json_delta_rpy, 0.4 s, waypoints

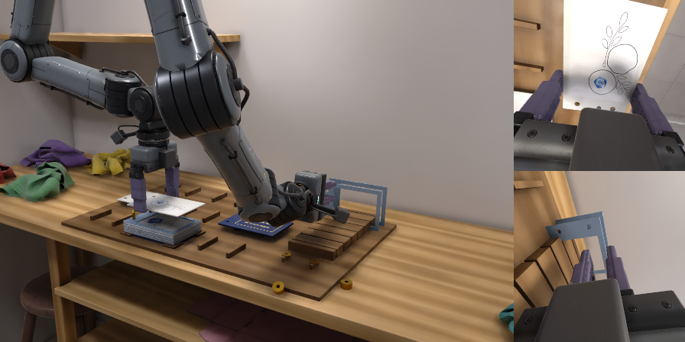R 480 -114 102, 87 47 -14, 13 5 99, 21. L 157 62 85, 0 0 -100, -89 -46 0, 91. Base. Camera -214 -990 452, 49 83 -27, 86 -51 0

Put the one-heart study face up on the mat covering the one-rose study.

{"right": {"position": {"x": 24.9, "y": -0.3, "z": -5.6}, "rotation": {"roll": 2.2, "pitch": -5.9, "yaw": -1.5}}, "left": {"position": {"x": 0.1, "y": 0.1, "z": 0.0}, "rotation": {"roll": 0.0, "pitch": 0.0, "yaw": 0.5}, "grip": 0.89}, "base": {"forward": -0.2, "left": -0.2, "turn_left": 0.0}}
